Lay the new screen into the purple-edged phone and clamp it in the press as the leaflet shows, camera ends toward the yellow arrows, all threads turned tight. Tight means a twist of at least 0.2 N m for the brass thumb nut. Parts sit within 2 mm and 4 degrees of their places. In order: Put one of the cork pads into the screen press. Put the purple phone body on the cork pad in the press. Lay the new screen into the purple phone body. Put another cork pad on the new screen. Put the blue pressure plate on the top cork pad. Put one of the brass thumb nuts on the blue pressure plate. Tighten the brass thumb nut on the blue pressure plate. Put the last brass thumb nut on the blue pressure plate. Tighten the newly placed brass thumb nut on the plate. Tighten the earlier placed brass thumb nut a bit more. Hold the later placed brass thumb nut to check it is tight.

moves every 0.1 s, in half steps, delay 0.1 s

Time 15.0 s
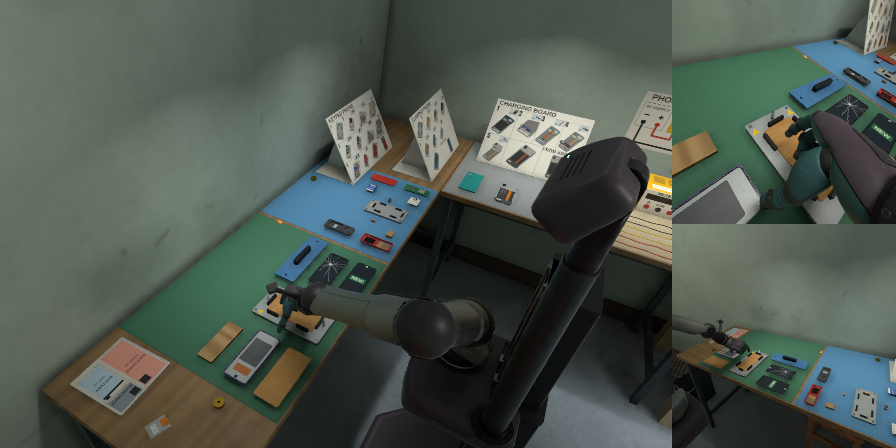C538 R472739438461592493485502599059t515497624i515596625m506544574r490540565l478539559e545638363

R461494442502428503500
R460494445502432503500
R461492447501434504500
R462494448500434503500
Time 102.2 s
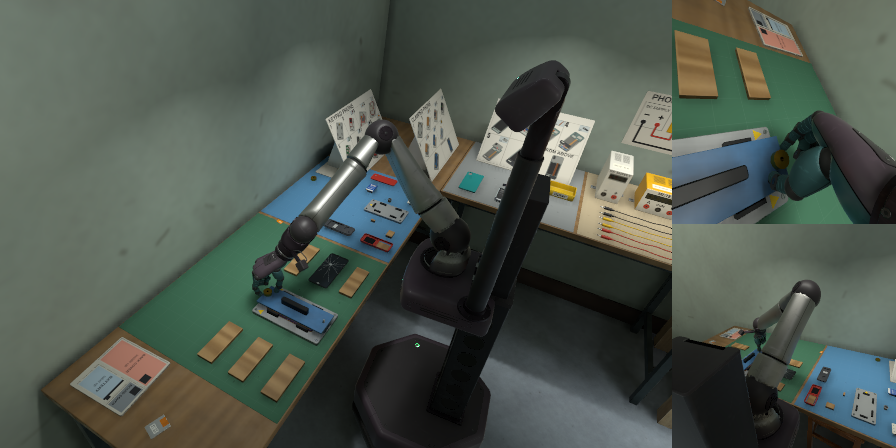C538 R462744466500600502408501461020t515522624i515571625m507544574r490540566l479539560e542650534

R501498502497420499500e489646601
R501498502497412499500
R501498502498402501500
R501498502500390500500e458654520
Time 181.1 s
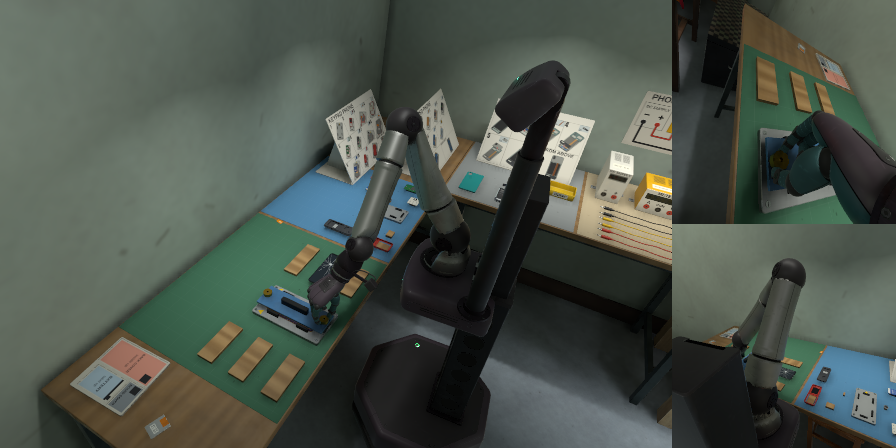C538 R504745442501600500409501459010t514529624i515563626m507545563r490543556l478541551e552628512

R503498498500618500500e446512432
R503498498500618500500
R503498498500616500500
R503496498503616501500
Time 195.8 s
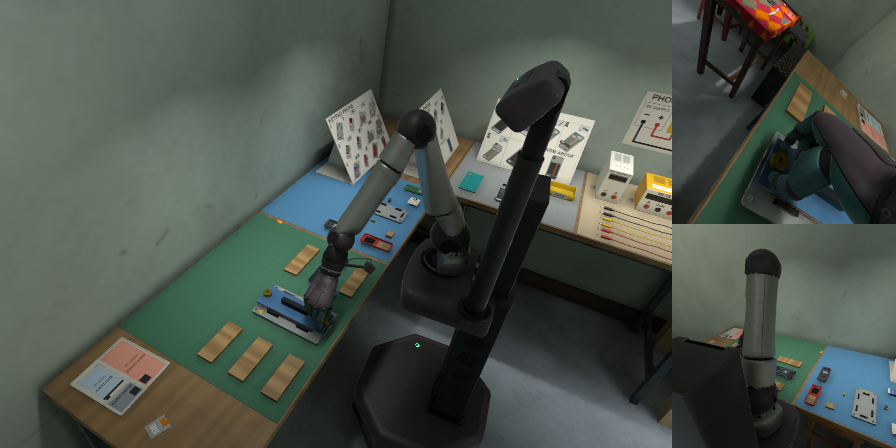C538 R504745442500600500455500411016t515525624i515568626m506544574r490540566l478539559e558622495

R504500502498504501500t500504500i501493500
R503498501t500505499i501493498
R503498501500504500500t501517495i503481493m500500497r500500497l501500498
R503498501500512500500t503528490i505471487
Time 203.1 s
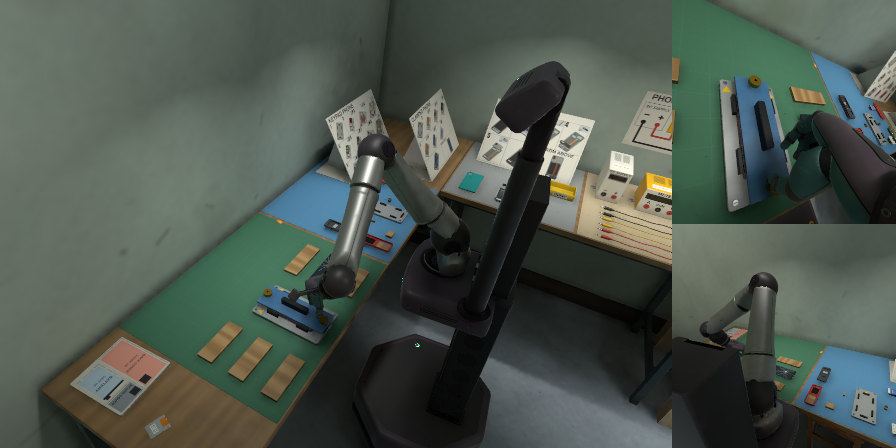C538 R495737447500600499457501590022t514521624i515572625m507543574r490541567l479539560e535638494

R389496567501400502500
R391500568501402502500
R396504565501406502500
R409510558499416503500
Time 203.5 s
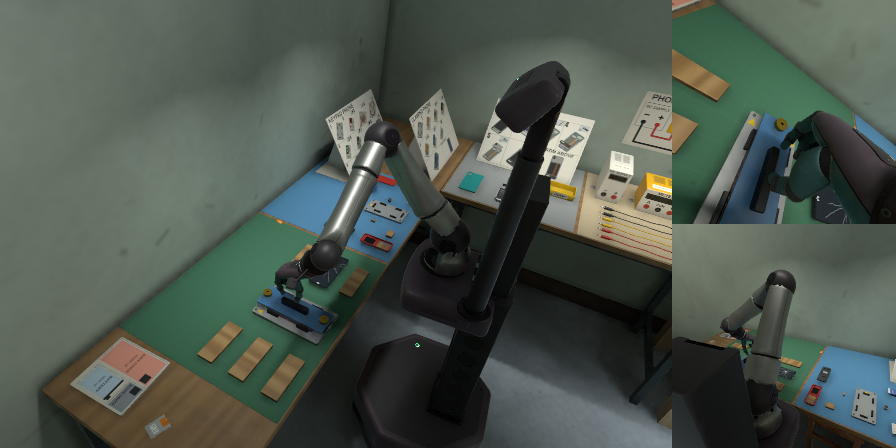C538 R476737458501600500415501553022t514521624i515572625m507543574r490541567l479539560e540637509

R424514549500430504500
R451514531499454503500
R475512517499476503500
R492514507
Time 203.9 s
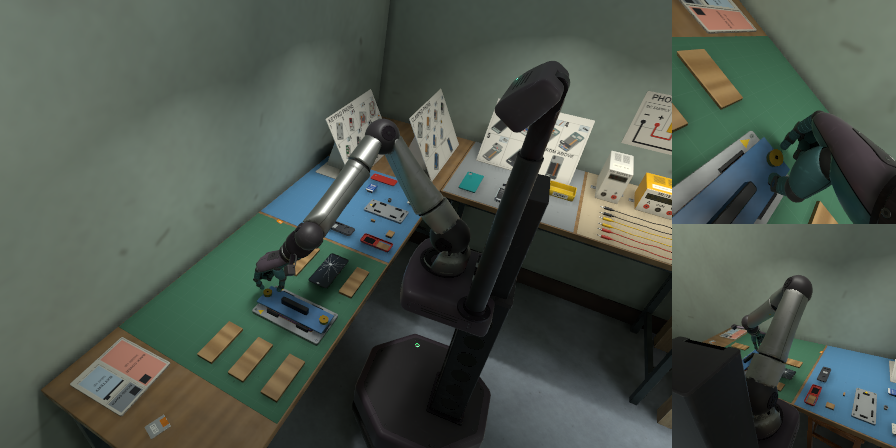C538 R462739466501600501401501513022t514521624i515572625m507543574r490541567l479539560e541642522

R499520503
R503522501
R502522499
hold
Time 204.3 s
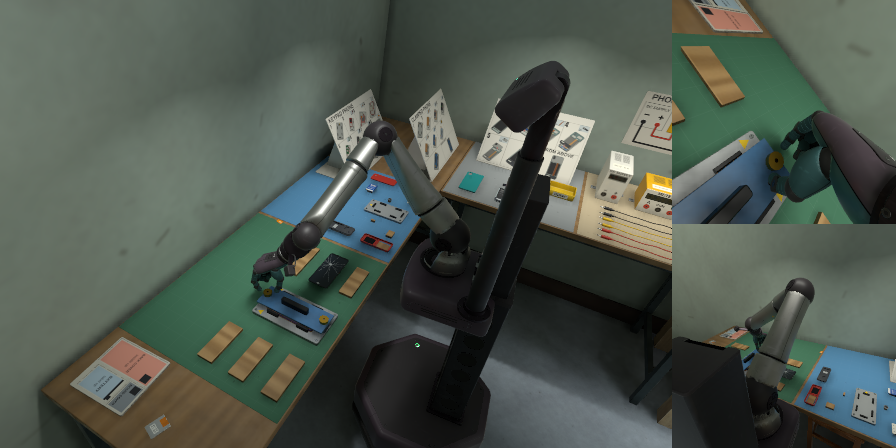C538 R461743467500600500401500510022t514521624i515572625m507543574r490541567l479539560e539644522

R503508501
hold
hold
hold
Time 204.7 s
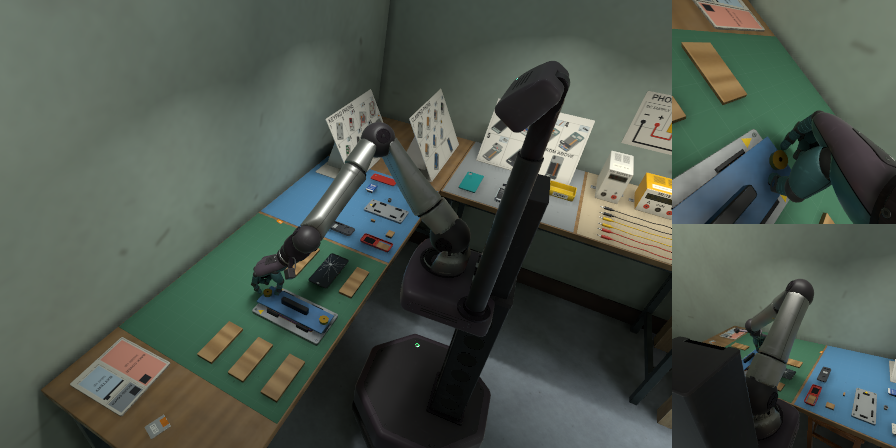C538 R462744467500600500401500510022t514521624i515572625m507543574r490541567l479539560e539644522

Rt501504500i500496500
R503498501498502501500
Rt500504500i499496500
R503498501498504501500t500503500i500496500
R503498501500504500500t500503500i500496500
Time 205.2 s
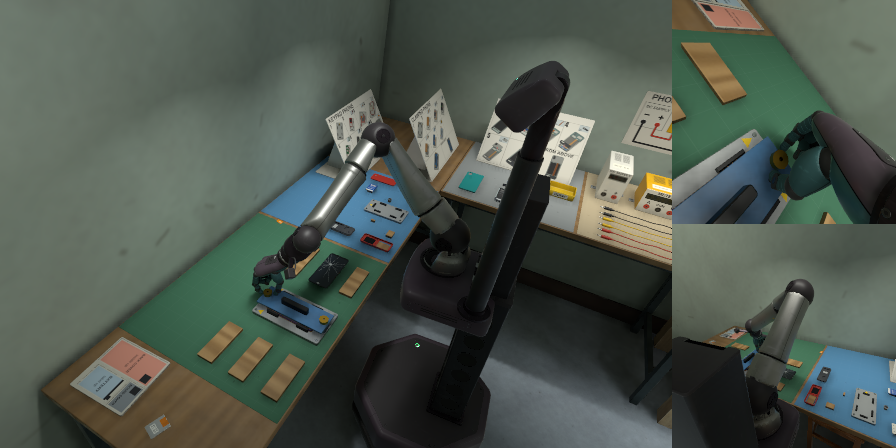C538 R462744467500600500401500511016t515525624i515568625m507543574r490541567l479539560e539644522

R503500501500510500500t500503500i500495500
R502500499500542500500t500503500i500501500e478504471
R502500499500576500500t500503501i500501500
R502498499500588500500t500501501
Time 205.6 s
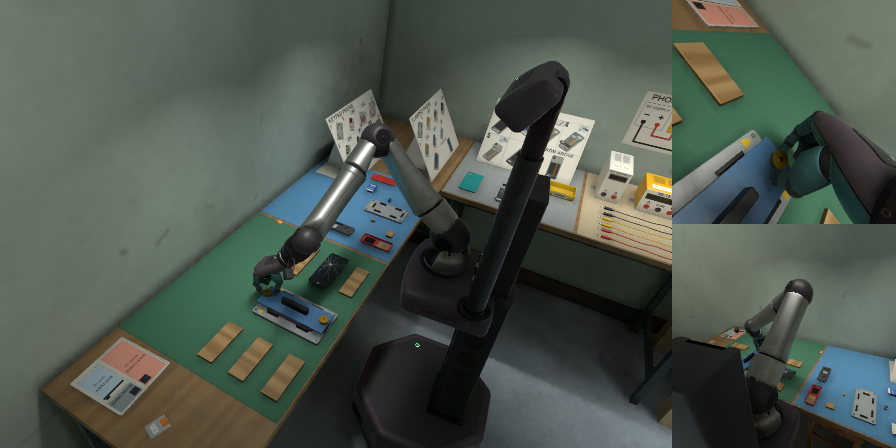C538 R462745467500600499402500519012t515527624i515566626m507543574r490541567l479539560e538644521

R502496499501580502500t501510497i502487497m499500499r500500498l500500499
R503496501503568501500t503522492i504475492m500500497r500500497l500500497
R503496501502562499500t504531487i505468486
R503496501500560500500m500500497r500500497l501500497
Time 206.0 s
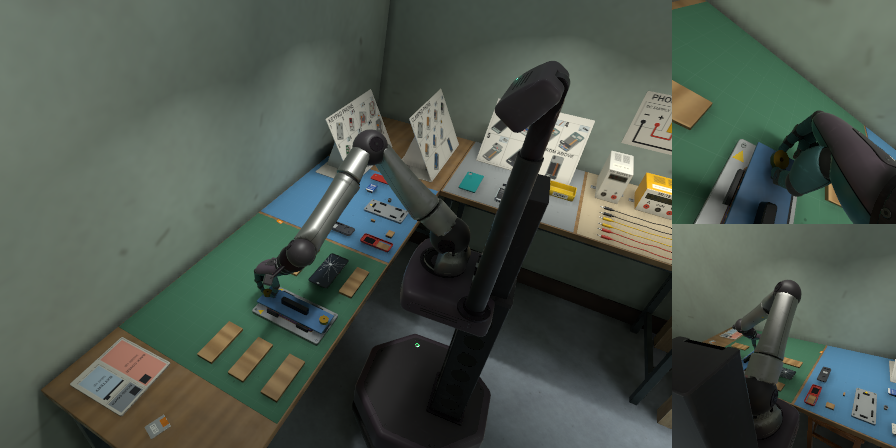C538 R461745467500600500423500564010t513529624i517564625m506543572r490541564l479540558e531646509

R503496501500558500500t508531487i504469486m500500497r500500497
R503496501500558500500m500500497r500500497l501501498
R503496501500558500500t510531487m500500497r500500497l500500498
R504496502500560500500
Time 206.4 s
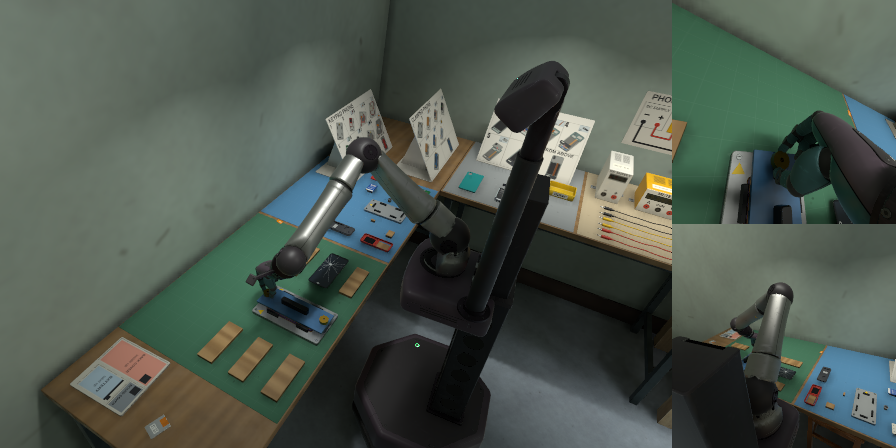C538 R461745467499600499448500586009t512530624i516564625m507543568r490541561l479540555e526649503

R503496501500560500500m500500497r500501497l500500498
R503496501502560499500
R503496501501560497500t509531487m500500497r500501498l500501498
R503496501499560498500
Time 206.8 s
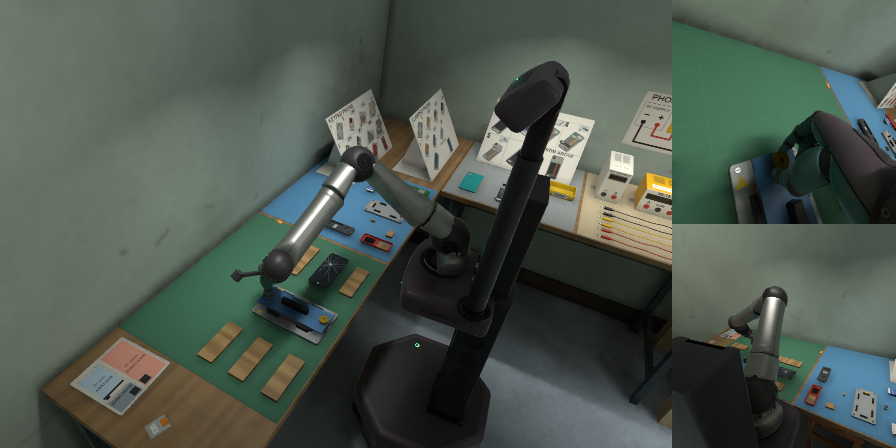C538 R461745467499600500480500598009t512529624i515564625m507543565r490541558l479540553e522653498

R503496501500562500500m500501498r499501498
R503496501500562500500
R503496501500558500500i506470487m500501499l500501499
R503496501500542500500
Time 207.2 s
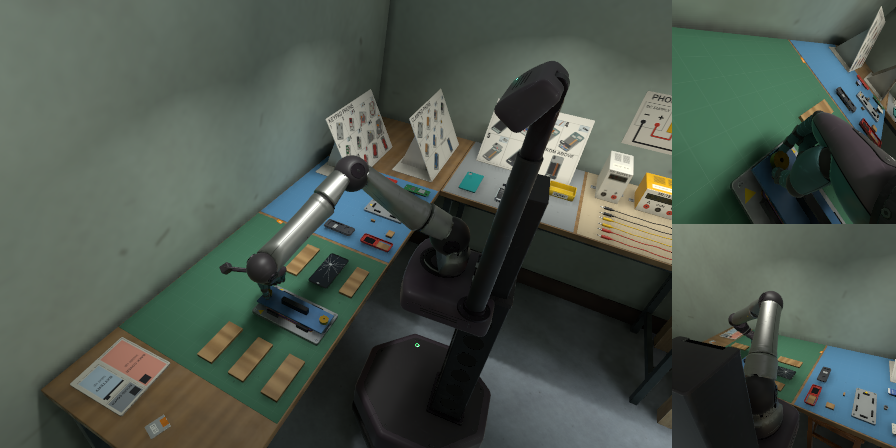C538 R461745467500600500514500599010t512529624i515564625m507544563r490542556l478541552e519658494

R503496501500524500500
hold
hold
Rt511531487r500501500
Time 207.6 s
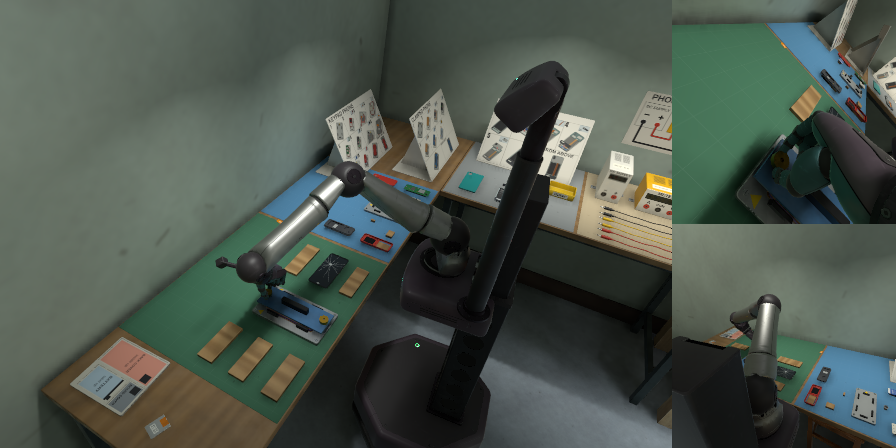C538 R461745467500600500528500596010t512529624i515564625m507545563r490542556l478542551e518660493

hold
hold
hold
hold
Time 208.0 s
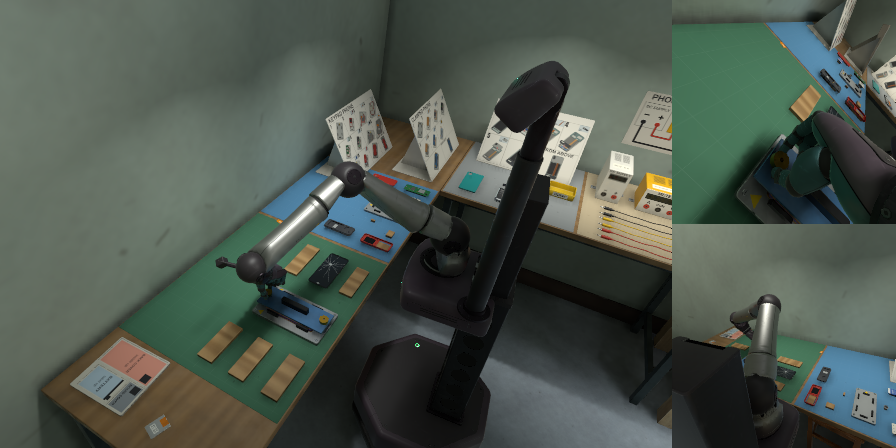C538 R461745467500600500528500596010t513529624i515564625m507545563r490543556l478542551e518660493

hold
hold
hold
hold
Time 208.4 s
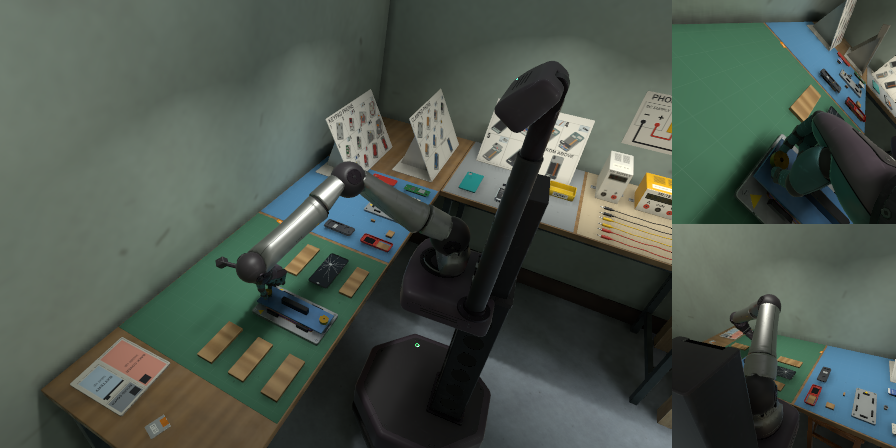C538 R461745467500600500528500596010t514529624i515564625m507545563r490543556l478542551e518660493

hold
Rt505520494i503481494
R501494502t501503499i501497499
Rt500498500i500502500
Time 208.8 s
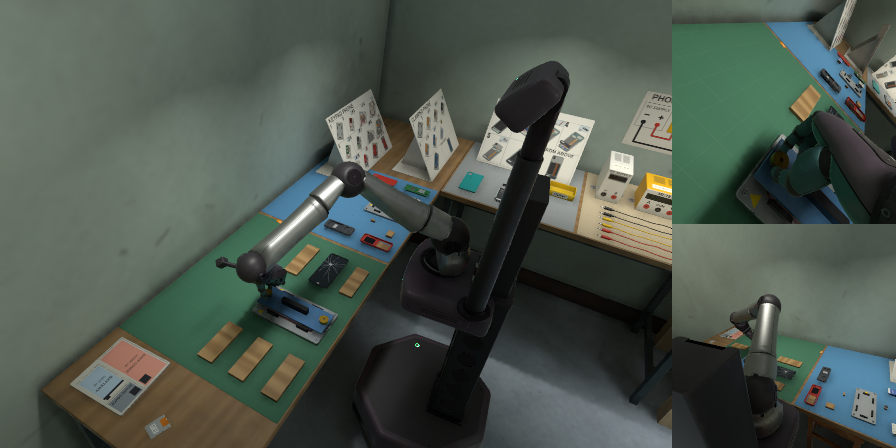C538 R461745467500600500528500596010t514529624i515564625m507545563r490543556l478542551e518660493

Rt500496500i500503500
Rt501493500i500506500m500500502r500499501l500499501
Ri500506500m500499506r500500503
Rt501497500i500503500r500499504l501498505
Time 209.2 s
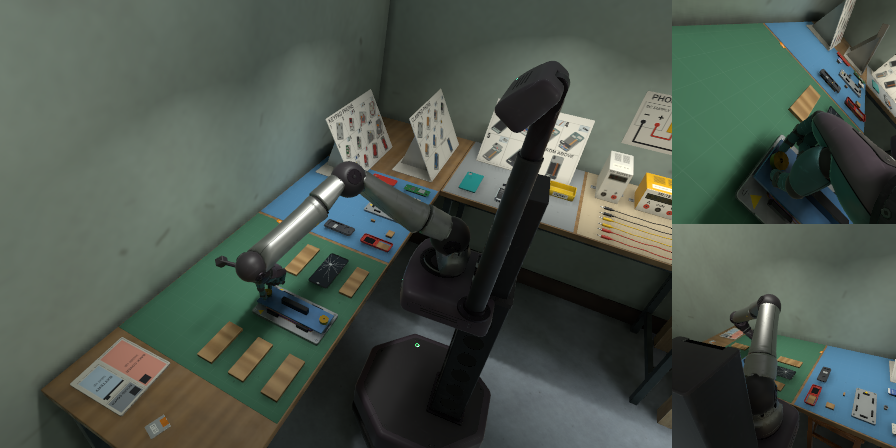C538 R461744467500600500528500596017t514525624i515568625m507545563r490543556l478542551e518660493

Rt501500500m500500506r500497504l501499503
Ri500499500m500500506r500497504l501499505
Rt500501500r500498504l500499504
Rr500500502
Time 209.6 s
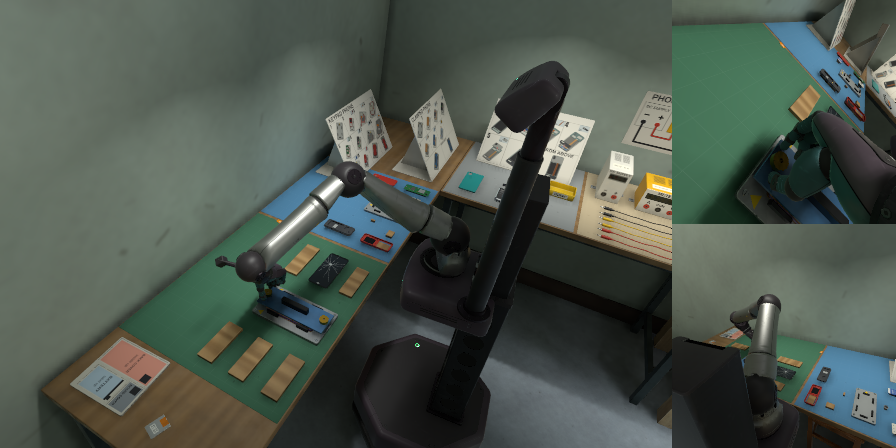C538 R461744467500600500528500596020t515522624i515571626m507544572r490539562l479539556e518660493

Rm499500501r500500502
Rl501500501
Rm500500501r500500502
Rr500501501
Rr500501501
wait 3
R503500501
hold
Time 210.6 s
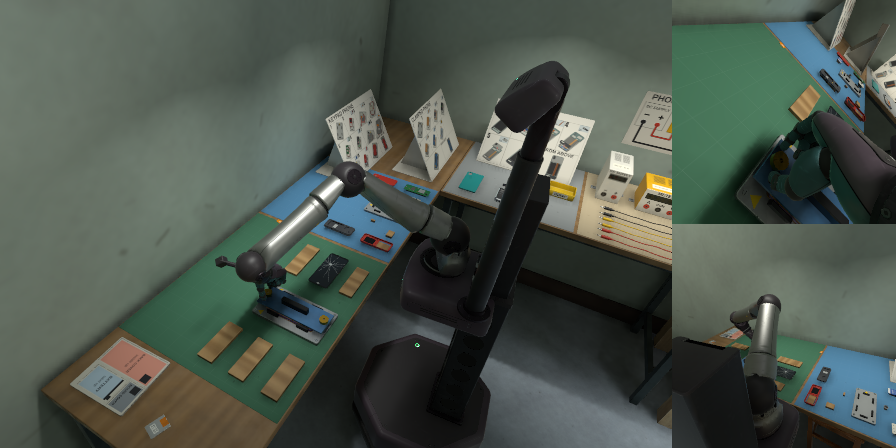C538 R461744467500600500528500596020t515522624i515571626m506543574r490540566l479539559e518660493

hold
hold
R503498501500458500500
R503498501500418500500
R504496502500388500500
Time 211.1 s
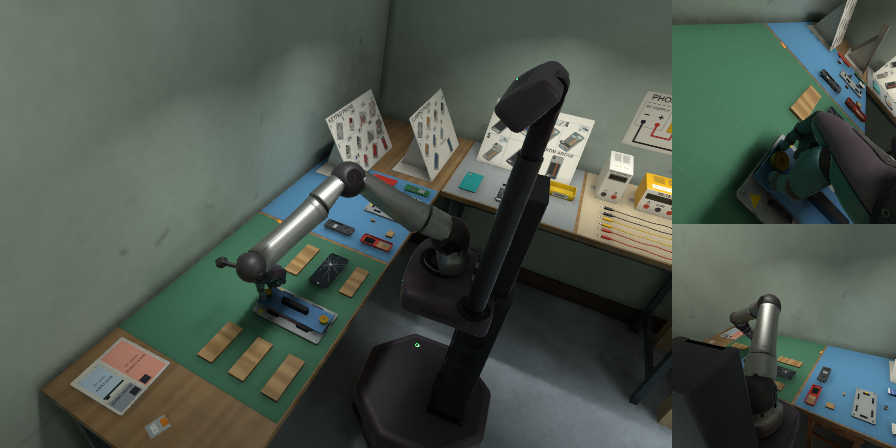C538 R461745467500600500518500598020t515522624i515571626m506543574r490540566l479539559e519657495

R505496501500382500500
R504498500501382502500
R504498500501384502500e547458570
R503498498498386501500
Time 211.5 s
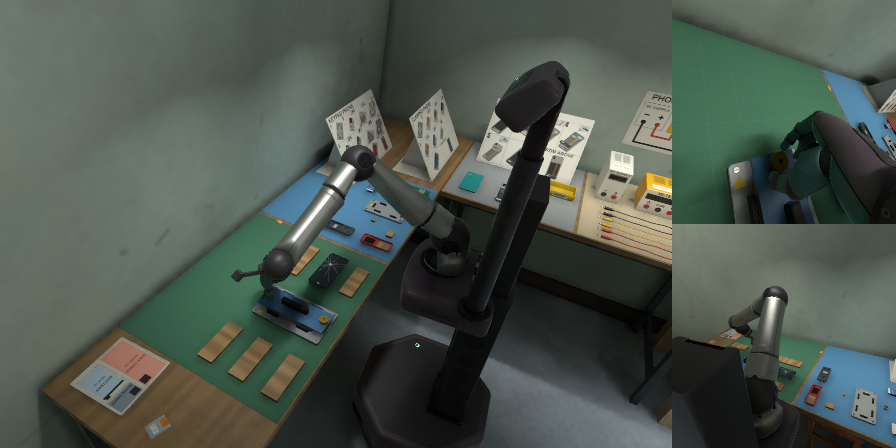C538 R461745467500600500453500588020t515523624i515571626m506543574r490540566l479539559e527648504

R503498501498384501500
R503498501498380501500
R504496500499378503500
R504496500499386503500
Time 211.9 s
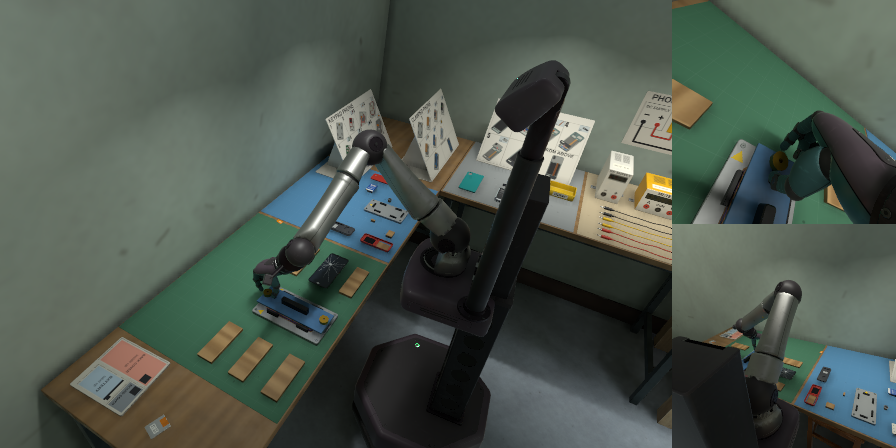C538 R461745467501600500412501548020t515523624i515571626m507543574r490540566l479539559e533645515

R503496501499400503500
R501496502499432503500
R499496503498464501500
R499496503498486501500
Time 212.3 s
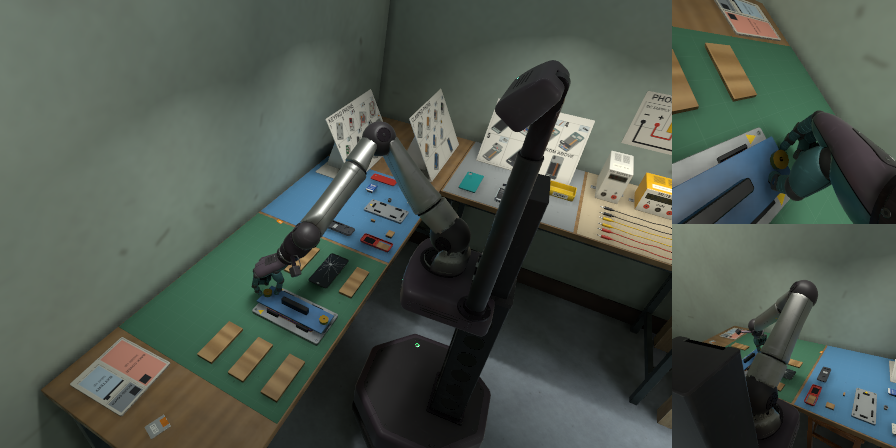C538 R462745467500600501401500489020t515523624i515571626m506543574r490540566l479539559e540645527

hold
hold
hold
R503500501t500504500i500495500
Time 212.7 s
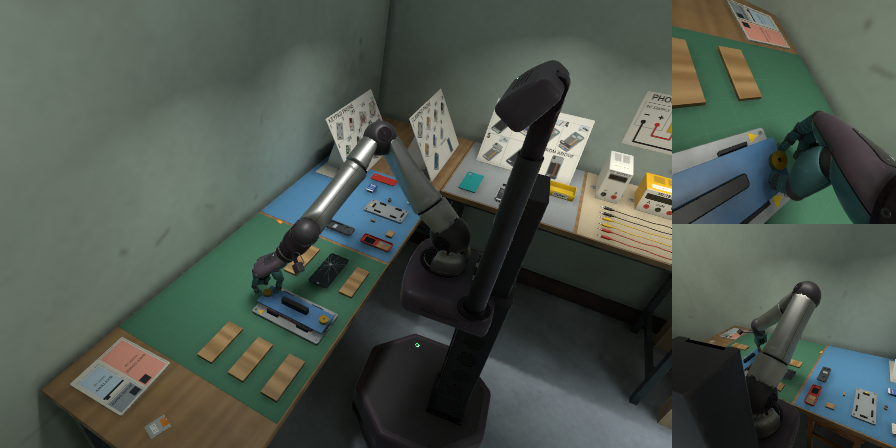C538 R461744467500600500401500485020t515523624i515571626m506543574r490540566l479539559e541646528

R504500500499502498500
R503500498499504498500t500504500i500494500e498506504
R503500498t500504500i500494500
R503500498498504501500t500504500i500496500
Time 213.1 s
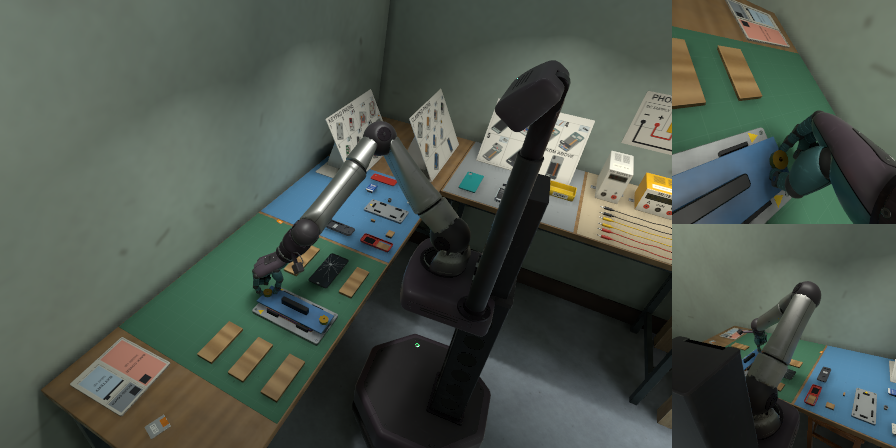C538 R461745467500600500401500487012t515527624i515566626m507543574r490540566l479539559e540646528

R504500500498506501500t500501500i500500499
R504500500500518500500t501510497i502487496m500500499r500500499
R502498499500530500500t502522493i504475491m500500497r500500497l500500498
R502498499500540500500t503530488i506466485
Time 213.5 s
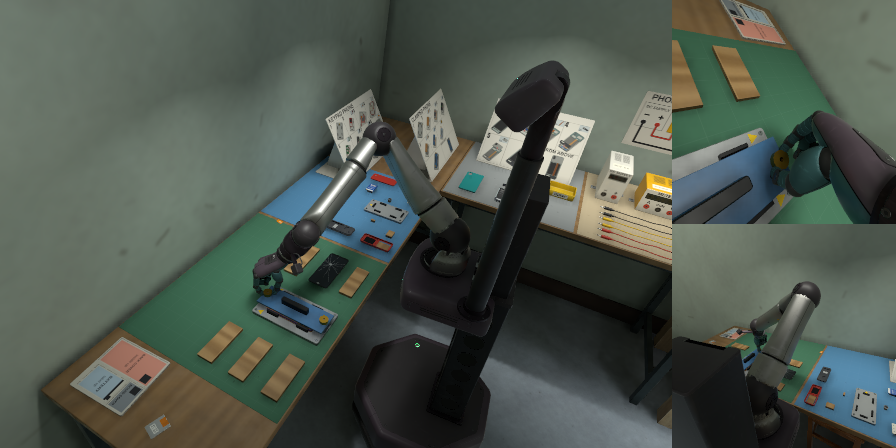C538 R461745466500600499400500495009t514530624i515564625m507544573r490540565l479539559e540646526

R503498498500546500500t504529488m500500497r500500497l501500497
R503498498500552500500t505530488m500500497r500500497
R503498498500554500500m500500497l501501497
R502498499502556499500t509529488m500500497r500500497
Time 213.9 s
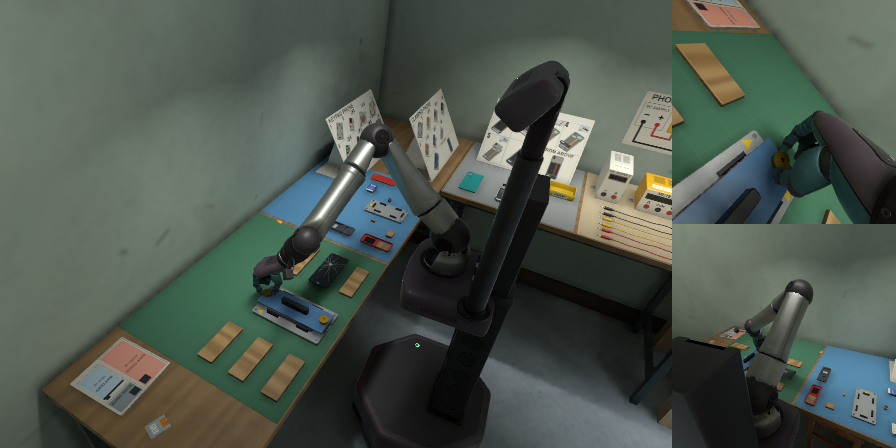C538 R461745466500600499403500522008t510530623i517563625m507544569r490540561l479539555e537644520

R502498499502554499500
R503498501502540499500t512529488m500500497r500501497l500500498
Rt514530488i504470486m500500497l500500498
hold
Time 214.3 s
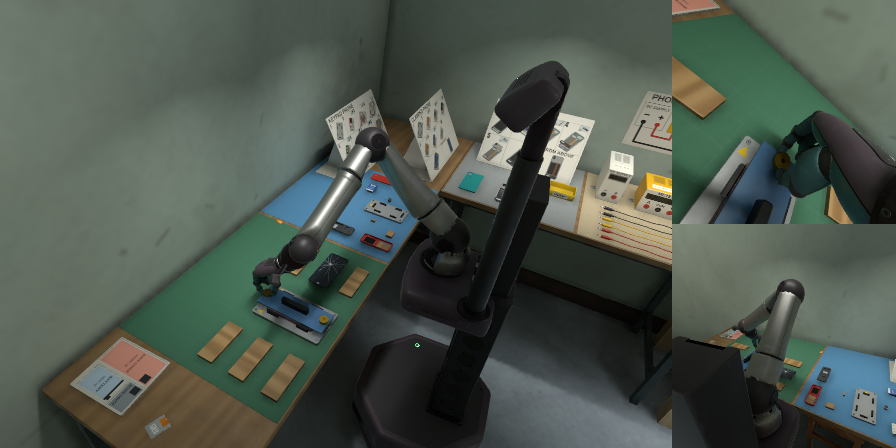C538 R461745466500600499410500544007t507531623i517562625m507544566r490540558l479540553e534644515

Rt517530488m500501498r500501498l500501499
R505498501500502500500
Rt518530487m500501498r499501499l500501499
hold
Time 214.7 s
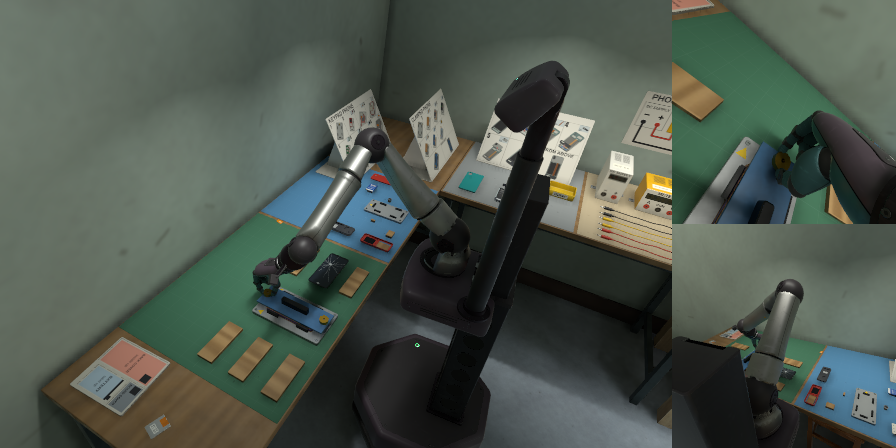C538 R461745466500600499411500545008t508530623i517562625m507545563r490542556l479541552e534644514

hold
Rt518531487r500502499l500501500
hold
hold
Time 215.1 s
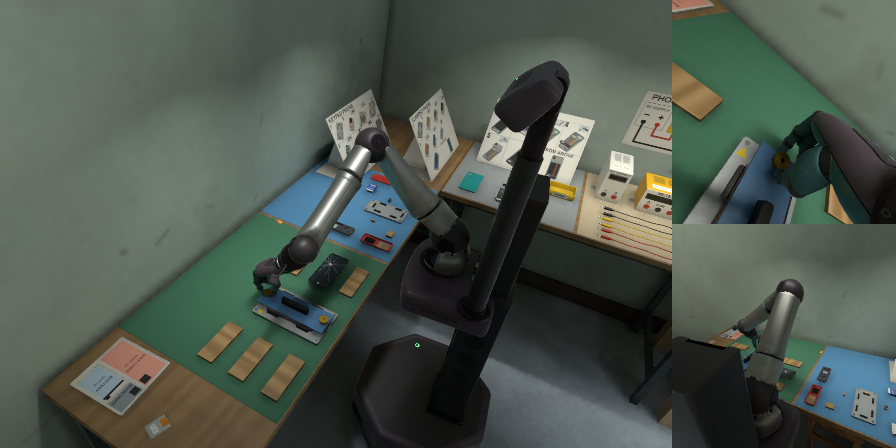C538 R461745466500600499411500545009t509530623i516562625m507545562r490543556l478542551e534644514

R504498500500518500500
R504498500500534500500t518531487i505470487
R503498498500534500500e482512481
hold
